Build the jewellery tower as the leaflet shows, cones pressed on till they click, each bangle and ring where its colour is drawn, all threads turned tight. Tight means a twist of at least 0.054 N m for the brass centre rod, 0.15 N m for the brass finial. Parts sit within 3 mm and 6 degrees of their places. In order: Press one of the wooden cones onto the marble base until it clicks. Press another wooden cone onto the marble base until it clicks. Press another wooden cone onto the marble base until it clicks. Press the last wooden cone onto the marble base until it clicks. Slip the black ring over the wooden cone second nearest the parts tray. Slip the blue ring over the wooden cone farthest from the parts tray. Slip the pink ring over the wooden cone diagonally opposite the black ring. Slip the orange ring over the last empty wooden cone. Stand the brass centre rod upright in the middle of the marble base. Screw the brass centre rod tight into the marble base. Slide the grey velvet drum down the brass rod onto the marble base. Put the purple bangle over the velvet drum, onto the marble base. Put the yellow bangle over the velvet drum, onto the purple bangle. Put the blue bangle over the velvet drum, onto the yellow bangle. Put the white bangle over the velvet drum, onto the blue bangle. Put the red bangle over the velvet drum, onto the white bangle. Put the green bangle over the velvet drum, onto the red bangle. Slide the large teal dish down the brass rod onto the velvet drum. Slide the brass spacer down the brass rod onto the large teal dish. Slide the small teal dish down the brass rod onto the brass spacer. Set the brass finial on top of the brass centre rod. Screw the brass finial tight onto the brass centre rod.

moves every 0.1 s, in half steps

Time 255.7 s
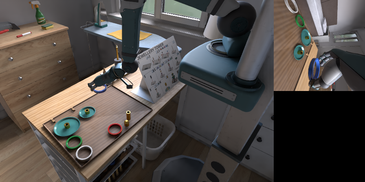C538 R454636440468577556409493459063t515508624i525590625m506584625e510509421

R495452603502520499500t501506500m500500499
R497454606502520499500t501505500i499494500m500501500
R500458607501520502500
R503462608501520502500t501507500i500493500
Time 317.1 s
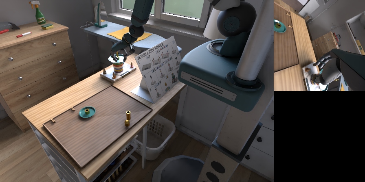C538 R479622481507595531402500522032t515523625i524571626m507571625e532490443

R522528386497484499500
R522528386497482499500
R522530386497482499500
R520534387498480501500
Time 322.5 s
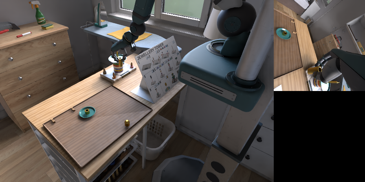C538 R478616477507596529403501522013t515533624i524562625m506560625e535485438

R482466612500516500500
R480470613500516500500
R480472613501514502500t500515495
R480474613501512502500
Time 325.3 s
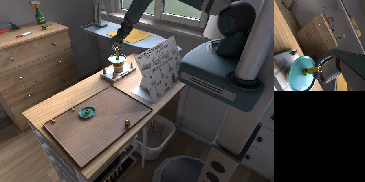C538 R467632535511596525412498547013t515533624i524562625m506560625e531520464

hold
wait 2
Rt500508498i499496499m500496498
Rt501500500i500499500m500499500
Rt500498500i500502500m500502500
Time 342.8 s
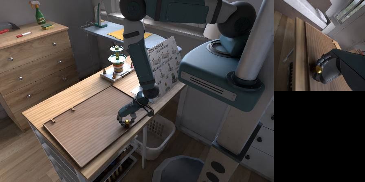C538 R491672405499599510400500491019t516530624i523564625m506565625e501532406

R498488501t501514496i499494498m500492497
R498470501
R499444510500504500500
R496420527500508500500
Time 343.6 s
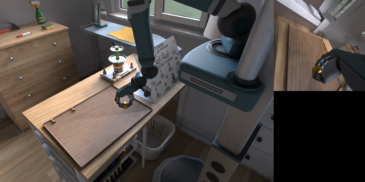C538 R488648417500600510400500504019t516530624i523564625m506564625e510507416

R483436596500524500500
R484442601502524499500
R486446604502524499500
R484450605500524500500t499513496
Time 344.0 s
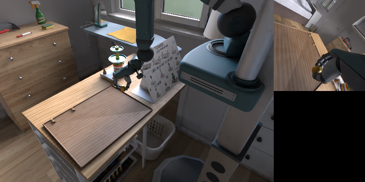C538 R484636437502600509402500522019t516530624i523564625m506564625e520495427

R484454608500522500500
R482456609502522499500
R483458611503520501500
R485462610501520502500
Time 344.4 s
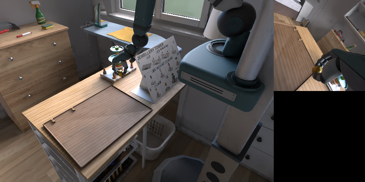C538 R480627458504600509407500537019t515530624i523564625m506564625e528489435

R486464611500518500500
R484466612500518500500
R484468612500516500500
R484470612501516502500
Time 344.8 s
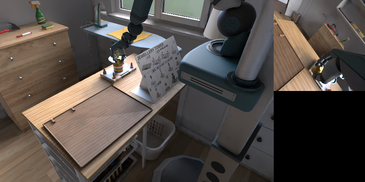C538 R476620481505600508413501549018t515530624i523564625m506564625e533489442

R484474612501514502500
R484476612500514500500
R484476612500512500500
R484478612501512502500
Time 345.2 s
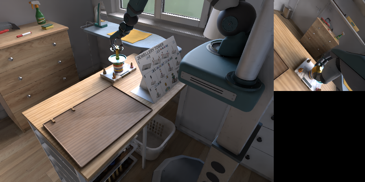C538 R472615503506600507418501557018t515530624i523564625m506564625e535493449

R484482612501512502500
R484488612501512502500
R485494602501510502500
R488502589503508501500
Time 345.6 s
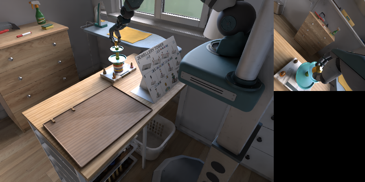C538 R468612526507600507423501564018t515530624i523564625m506564625e535502457

R491508563
R496512534
R499510513500502500500
R500504504
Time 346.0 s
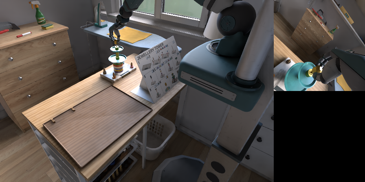C538 R467614535507600507425501566018t515530624i523564625m506564625e534509461

R501502502501500502500
hold
hold
R500498500500500500500
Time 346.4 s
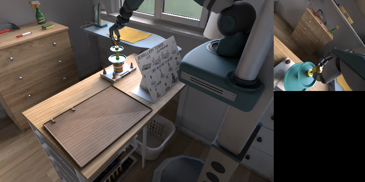C538 R467615535507599508425500566018t515530624i523564625m506564625e534509462

R502504499502498499500
R502510496503494498500
R502516496504494500500
R501516497
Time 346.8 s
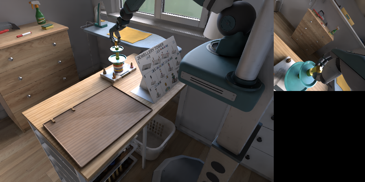C538 R467617535507599510423499564018t515530624i523564625m506564625e534510462

R500514500
R500512500
R500508500
hold
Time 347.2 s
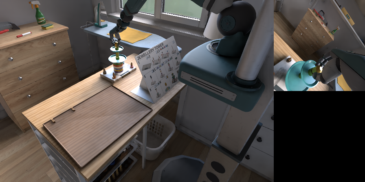C538 R467619535507599510423499564018t515530624i523564625m506564625e534511462

hold
Rt500510498i500495499m500494498
Rt500503499i500498499m500498499
Rt500499500i500501500m500501500
Rt500497500i500504500m500503500
Rt500495500i500505500m500505500
Rt500493500i500507500m500507500
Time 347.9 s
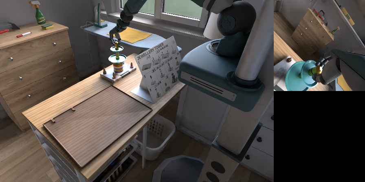C538 R467619535507599510423499564027t515526624i524568625m506569625e534511462

Ri500504500m500505500
Ri500503500
R500500500501498497500
R499502498505486492500
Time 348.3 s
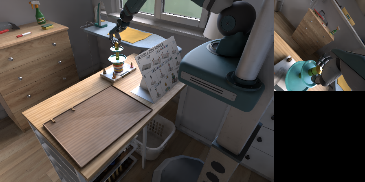C538 R467619535508599511422499562035t515522624i524572625m506572625e534512462

R496502498510474482500
R496500498512456471500
R495498496515440460500
R494498494512422449500
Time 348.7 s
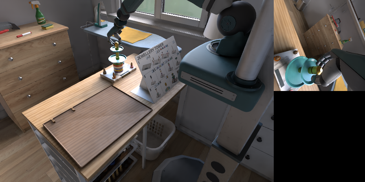C538 R467619534524594526407515532036t515522624i524572625m506572625e532514462

R494498494507410441500
R495498496500400438500
R497498495495396441500
R500498493493394448500
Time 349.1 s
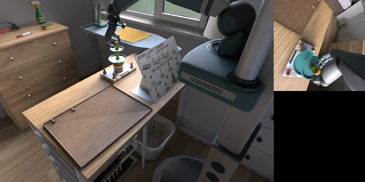C538 R466618534534580550422554467036t515522624i524572625m506572625e528525462

R503498493491394456500
R508500495493394467500
R512500497494394475500
R513500499494396480500
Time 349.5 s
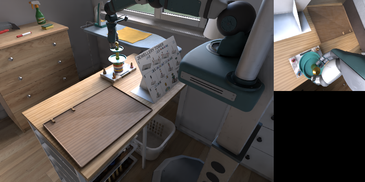C538 R467618534508577564480564425036t515522624i524572625m506572625e526534462

R513500501495398484500
R511500502495410489500
R508498505496424493500
R508500505498442497500
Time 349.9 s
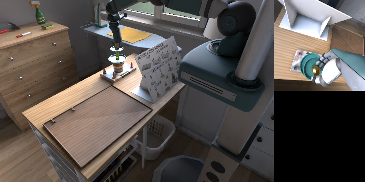C538 R468618534475579556531561427036t515522624i524572625m506572625e527532463

R505500504499458498500
R503500501499476498500
hold
hold
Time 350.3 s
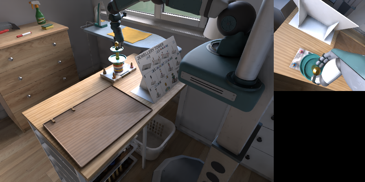C538 R468618534468580551542560432036t515522624i524572625m506572625e528531464

hold
Rt501505500i500497500m500496500
R498500501
Ri500497500m500496500
Rt500503500i500497500m500496500
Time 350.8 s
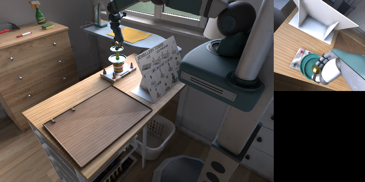C538 R468618534468580551542560432026t515526624i524568625m506568625e528532464

Rt500503500i500497500m500496500
Ri500497500m500501500
Rt500498501i500497501
Rt500502500i499500500m500497499
Rt501509498i499497499m500494499
Rt500507498i500499499m500495499
R498500501500508500500t500508498i500497499m500494498
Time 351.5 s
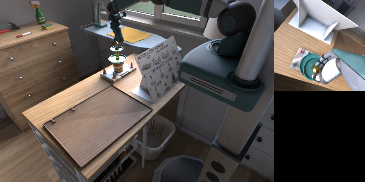C538 R468618534468580551542560432025t515527624i523567625m506568625e528532464

R498500501501524502500t500508498
R494500499502544503500t501509498i500497499m500493498
R492500498503562505500t501510498m500492498
R490502499505580508500t502511497i500497499
